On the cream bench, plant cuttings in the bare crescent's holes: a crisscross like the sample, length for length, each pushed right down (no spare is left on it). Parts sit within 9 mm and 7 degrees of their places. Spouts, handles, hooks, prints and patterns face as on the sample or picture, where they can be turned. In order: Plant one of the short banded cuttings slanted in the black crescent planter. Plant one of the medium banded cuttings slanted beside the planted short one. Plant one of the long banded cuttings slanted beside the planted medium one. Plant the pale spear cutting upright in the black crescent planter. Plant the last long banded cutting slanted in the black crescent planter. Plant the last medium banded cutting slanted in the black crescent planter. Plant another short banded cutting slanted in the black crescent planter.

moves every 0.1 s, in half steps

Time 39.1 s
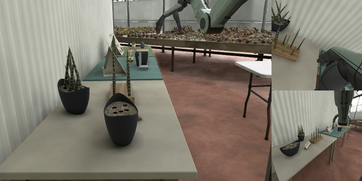C517 R551518622500600500403500525115t519487648i527625649m505626650r484626645e592506547

hold
Rm500498500
Ri497500500m500477498r500488501
Ri495500500m501448482r500451492
Ri493500499m502437455r502431465
Rm502456451r503443438
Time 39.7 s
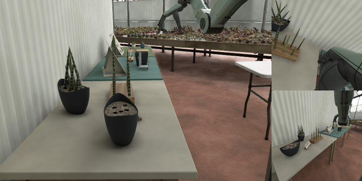C517 R551518622500600500403500525090t519487648i522623649m506571628r483574634e592506547

Rm502482466r504475447
Rm501496487r501495472
Rm500498492
Rm500500494
Rm500500496r500500499 B495500500
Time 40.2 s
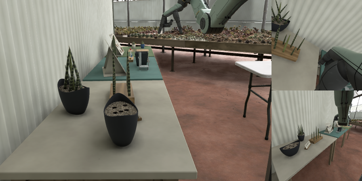C517 R551518622500600500403500525080t520487647i520621650m508552592r487548580e592506547

B483500500
B470500500
B462500500
B462500500
B469500500
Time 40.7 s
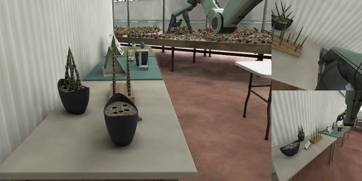C517 R568518618500600500403500525080t520487647i520621650m508553590r487548580e608506543

B483500500
hold
hold
hold
hold
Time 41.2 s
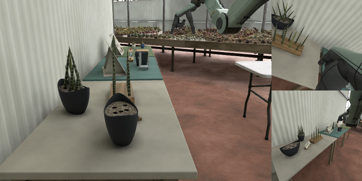C517 R570519617500600500403500525080t520487647i520621650m508553590r487548580e612506542

hold
hold
hold
Ri500501500
R489508499499502502500t500503501i500497500
